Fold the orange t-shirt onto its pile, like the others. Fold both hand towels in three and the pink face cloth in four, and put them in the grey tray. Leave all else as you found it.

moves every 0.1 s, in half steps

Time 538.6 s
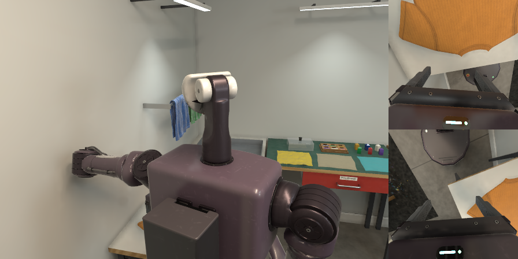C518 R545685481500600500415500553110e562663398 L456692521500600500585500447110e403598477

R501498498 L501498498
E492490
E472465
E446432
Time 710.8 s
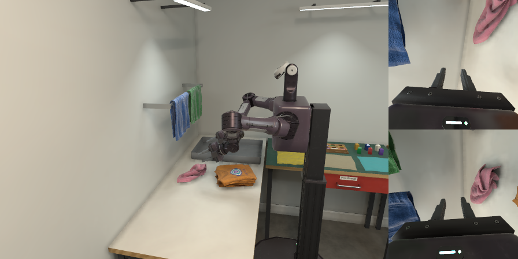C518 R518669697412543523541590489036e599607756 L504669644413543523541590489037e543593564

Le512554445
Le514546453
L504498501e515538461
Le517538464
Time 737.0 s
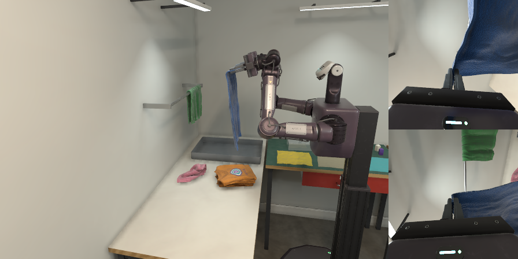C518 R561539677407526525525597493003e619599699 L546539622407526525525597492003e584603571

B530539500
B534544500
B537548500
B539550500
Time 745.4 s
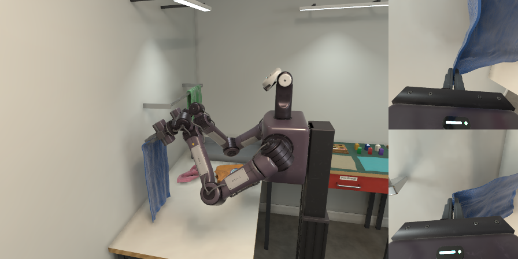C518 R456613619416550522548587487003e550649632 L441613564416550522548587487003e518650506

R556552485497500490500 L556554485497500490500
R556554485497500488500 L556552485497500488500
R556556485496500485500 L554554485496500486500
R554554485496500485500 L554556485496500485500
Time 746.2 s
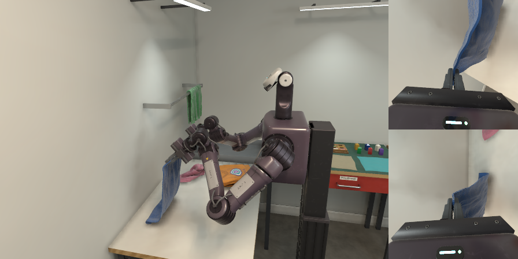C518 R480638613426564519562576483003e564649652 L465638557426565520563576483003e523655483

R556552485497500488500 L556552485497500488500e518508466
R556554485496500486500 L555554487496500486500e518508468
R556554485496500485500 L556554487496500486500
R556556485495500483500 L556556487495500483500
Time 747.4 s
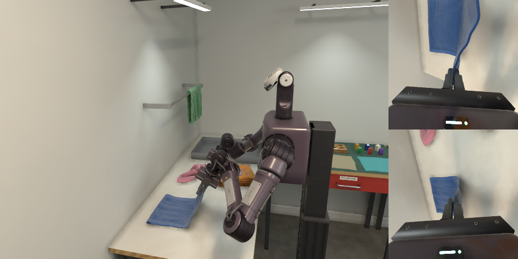C518 R516676603456589512586545477003e583655659 L501676548456589512586545477003e537660466

R554554485495500483500e524516498 L554554485495500483500
R544544488496500486500e522514496 L542542488496500486500
R533530491497500488500e521516492 L531530492497500490500
R517514495e514512492 L517516495498500494500
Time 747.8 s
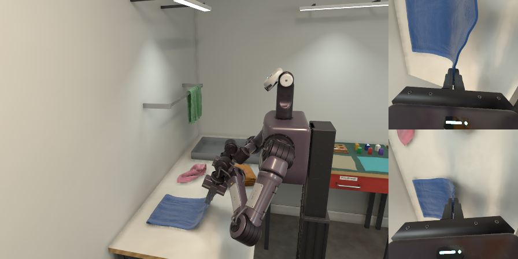C518 R526686601466594509591535476003e589658659 L511686545466594509590535476003e542662463

R506504498
hold
L502498501
hold
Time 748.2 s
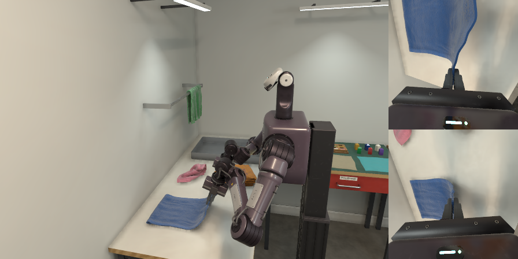C518 R526687601467594509591534476003e589659659 L511687545467594509591534476003e543662463

hold
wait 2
R500498500
hold
hold
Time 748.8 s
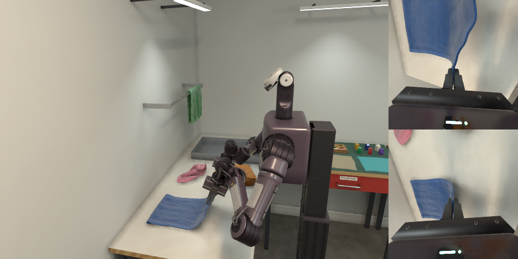C518 R526686601467594509591534476003e589659658 L511686545467594509591534476003e543662463

hold
R503510503499500496500 L502510499498500494500
R502522508497500490500e516524481 L498524499497500488500
R497536513496500485500e522536467 L492536500496500485500
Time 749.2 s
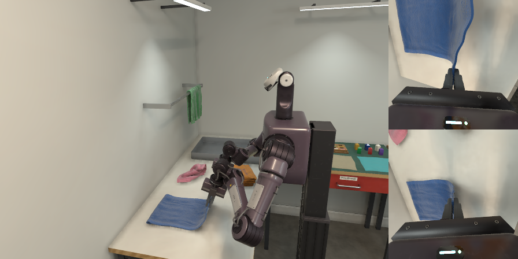C518 R526690602472596507592529475003e591661657 L510690545472596507593529475003e544664465

R490544517495500481500e521540457 L486542504495500483500
R482540517497500480500e525548439 L479540508495500483500e527536546
R474536518497500482500e524552427 L469534508495500483500e538544556
R467530517496500486500e510542429 L465530508496500485500e535540561
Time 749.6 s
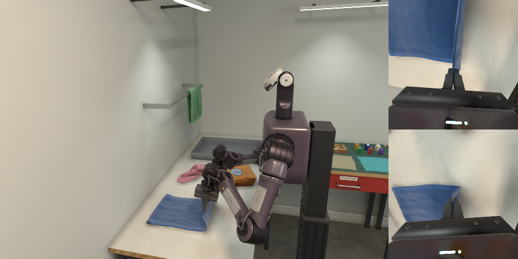C518 R520699606486599504596515475003e596671644 L505699547486599504596515475003e550672475

R461524517497500488500e491530436 L459524509497500488500e523528560
R457520518499500490500e477518446 L457522510495500491500e508518558
R457522516499500490500 L455522510495500491500e496510555
R457522516497502490500 L455522508497500490500
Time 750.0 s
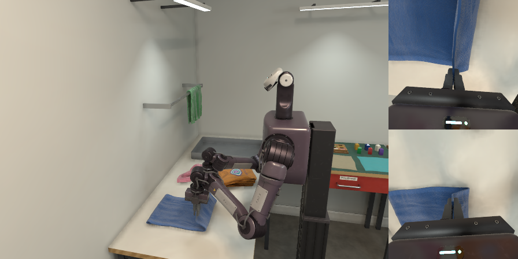C518 R511705609495600501597505474003e592676632 L495705550495600502596505474003e553676487

R459524515497500490500 L456524508497500488500
R460526513499500488500 L460528507495500489500
R462528512499500488500 L460528507495498489500
R462530512499500488500 L460530507495498489500
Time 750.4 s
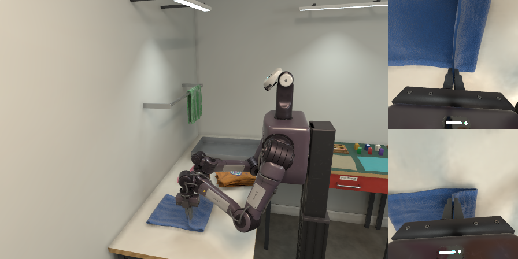C518 R502712611505600498597495475003e584676624 L486711552506600499597494475003e550676499

R462530514499502488500 L462530506495500489500
R464530514499500488500 L462532506495500489500
R466530511499500488500 L464532506495500489500
R472524510500500492500 L472526504496500493500
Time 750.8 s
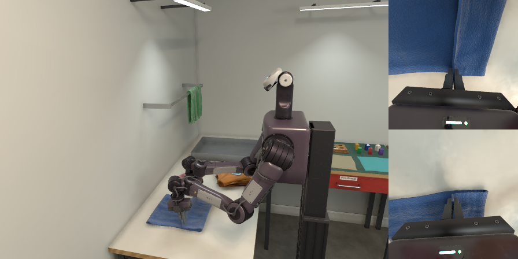C518 R495719613515599495595484475003e574673616 L479719554516599496595484475003e545673510

R480516510501500496500 L480518501497500497500
R491506506501500498500 L489506499499500498500
hold
hold
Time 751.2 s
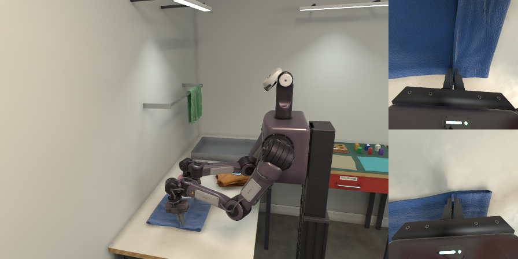C518 R493721614517598495595482475003e570671614 L477721555518598496595482474003e543671514

hold
R495496505 L493496496
R491494506 L489496497
R487494506 L485496500
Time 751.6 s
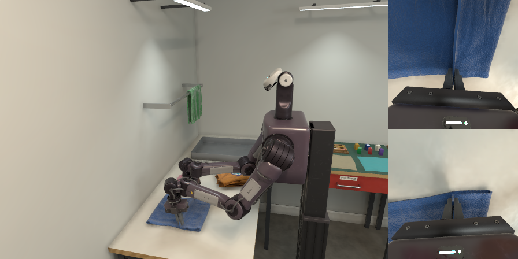C518 R492721614518598495595482475003e570671614 L476721555518598496595482474003e543671514

R483494507 L484496500497498503500
R481492507503502503500 L481496499
R483494507 L482496501
R488496508 L485496500499500504500
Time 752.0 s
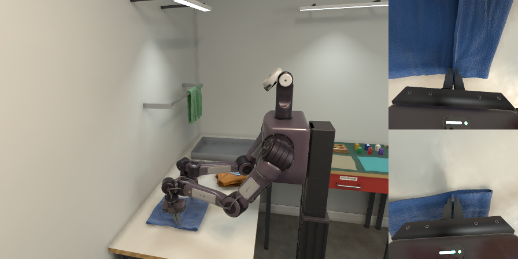C518 R488721615517599495595483474003e567669613 L473721556517598495595482475003e540669517

R491494506 L489496499
L495496497
hold
hold
R499496504502500501517 L499496496498500501517
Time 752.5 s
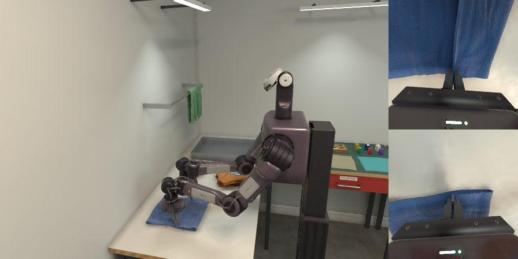C518 R488721615516599495595483475003e566669613 L472721556516599495595483475003e540669517

hold
hold
hold
hold
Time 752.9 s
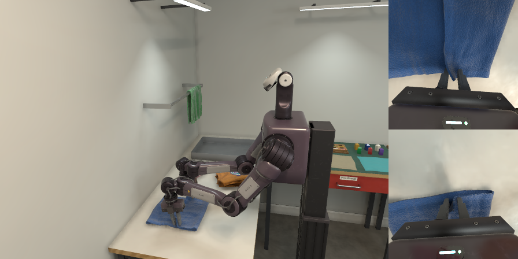C518 R487721615516599496595483475020e566669613 L472721555516599495595483475020e540668517

hold
hold
L502498499
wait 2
R492494500501500504503 L493496504504500505503
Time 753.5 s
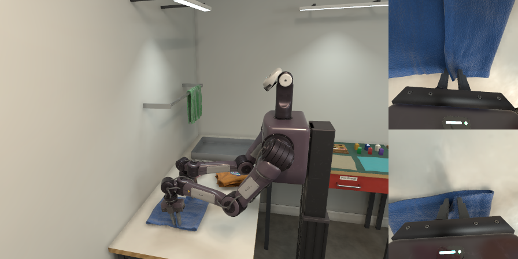C518 R487721615516599497595484474020e566669613 L471721556516599495595484475020e540668517

R482492501502500508506 L484492509505500509506
R470486504501500512500 L472484510506500513500
R465478509502500514509 L463478510504500515509
R464472512504500515500 L463474508504500514500
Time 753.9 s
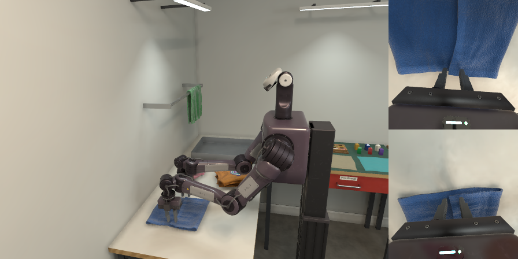C518 R480717617507600498596493474029e564667612 L464718558506600498597494475029e539668518

R466472511504500514500 L467472507503500512500
R475476509503500510500 L475474507503500510500
R483482507502500506500 L483482505502500508500
R493488504 L492490502
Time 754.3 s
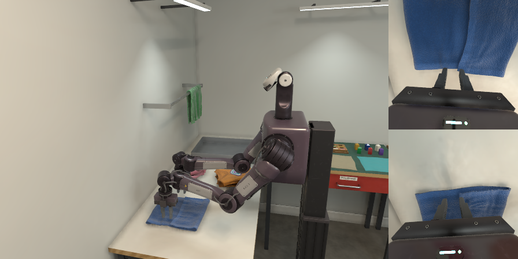C518 R474713619500600500597500474029e561665612 L458713559500600500597500475029e537666520

R500494500 L500494500
hold
L501498498
B501500500
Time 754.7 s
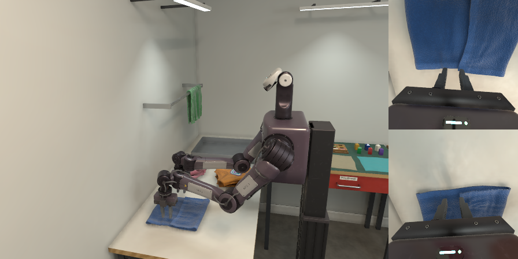C518 R474713619500600500597500474029e561665612 L458713559500600500597500475029e537666520

B507500500
B517499501
B527498501
B533498502
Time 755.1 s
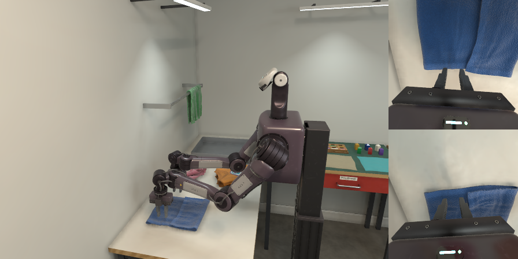C518 R466713621500600500597500474029e554665614 L450713561499600500597501475029e530665522

B533498501
B526499501
B515499501
hold
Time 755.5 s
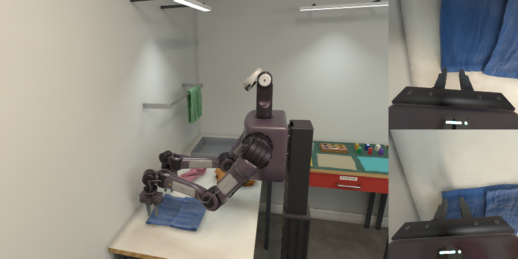C518 R455713624501600500597499475029e543665618 L440713564500600500597500475029e520666525

hold
hold
hold
hold
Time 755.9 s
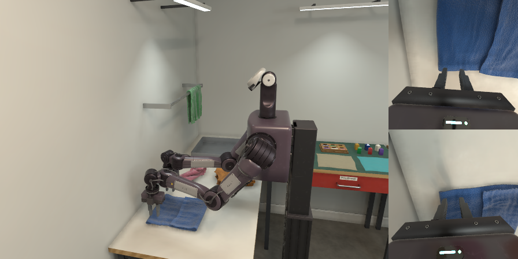C518 R457713624500600500597500475029e544665617 L442713564499600500597501475029e520666525

hold
hold
hold
hold
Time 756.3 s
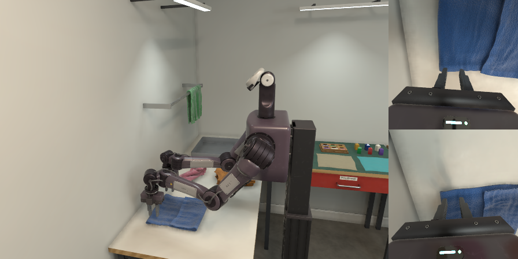C518 R457713624500600500597500475029e544665617 L441713564500600500597501475029e520666525

hold
R494502500 L492502502
R484506500500500500503 L483506507500500500503
R475512498 L473512509
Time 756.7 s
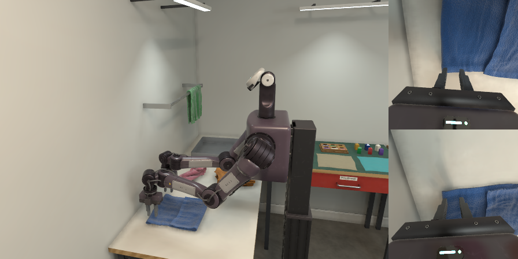C518 R454714624501600500597499475029e542664616 L438714565500600500597500475029e519664527

R473518499 L470518510
R477526500 L476526511500502500500
R487532499 L485532506
R495528497501502502500 L495528503
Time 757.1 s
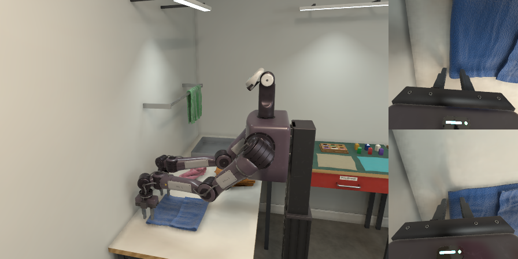C518 R449721624501600499597499475032e537659613 L433721567500600500597500474032e515659532

R502520499 L500520500
R504510499 L502510499
hold
hold
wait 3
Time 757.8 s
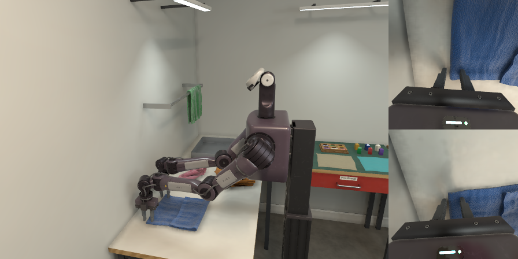C518 R449723623500600500597500474032e537659613 L433723567500600500597500474032e514658533

R505496503
hold
hold
R502498499
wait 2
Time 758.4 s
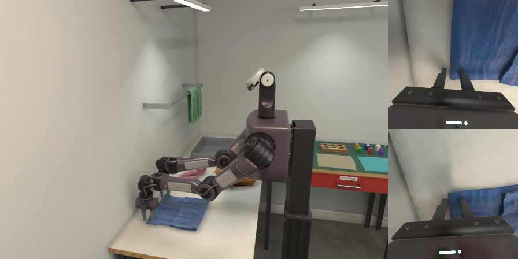C518 R449723624500600500597500474032e537659613 L433723567500600500597500474032e515658533

R504500499 L504500499
R504502499
R504502501 L504502499
R502502501
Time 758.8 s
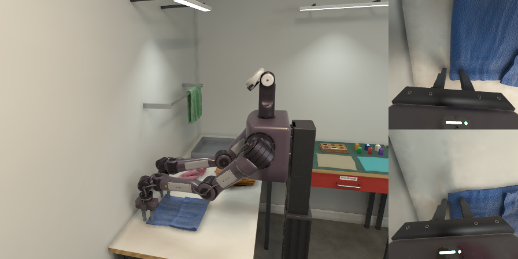C518 R449723624500600500597500474032e537659613 L433724567500600500597500474032e515658533

R502504499
R504504499 L503500497
R504502499 L503502497
R504502499500500500494 L504502499500500500494
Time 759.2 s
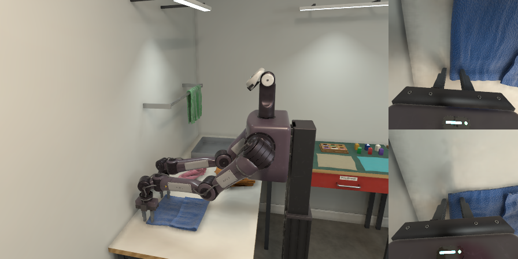C518 R449724624500600500597500474032e537659612 L433724567500600500597500474032e515658533

R506502498 L506500498
R508502498500500500487 L508500498500500500487
R510502499 L507502496
R508502500500500500493 L507500496500500500490
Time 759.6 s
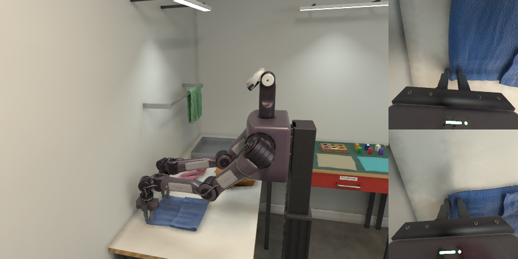C518 R450724624500600500597500474014e537660612 L434724567500600500597500474014e515659533

R508502500 L507502496
R510504499500500500495 L510504497500500500495
R510504499 L510502497
R510504499 L509504495
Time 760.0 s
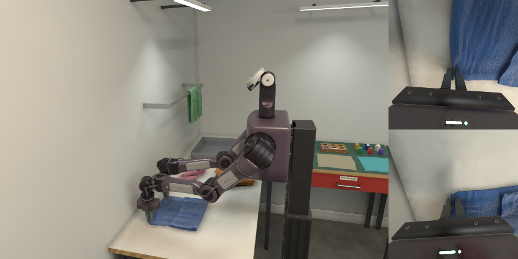C518 R451724623500600500597500474008e538661612 L435724567500600500597500474008e516660532

R512504499 L509504495
R512506499 L509504495
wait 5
L506506498
hold
L505504497
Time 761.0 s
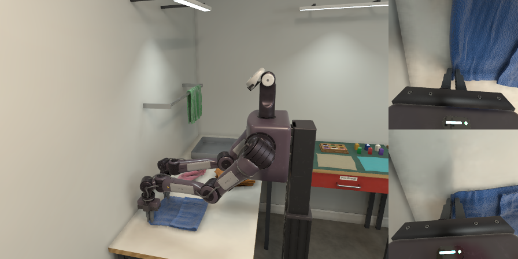C518 R451724623500600500597500474008e539662612 L435724567500600500597500474008e517661532

hold
hold
R514496498502500501500 L513496494500500500500
R522484498 L521484492499500502500
R532470496502500506500 L528470490500500506500
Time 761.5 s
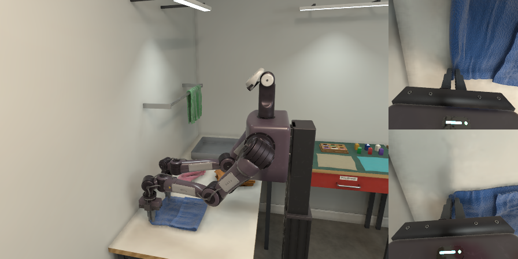C518 R453723623499600501597501474007e542664613 L437723566499600500597501474008e519663530

R537458492502500508500 L536460488502500508500
R543458491504500507500 L542458487502500508495
R543458491504500507500 L542458487503500510500
R543462489503500510495 L540462487503500510500
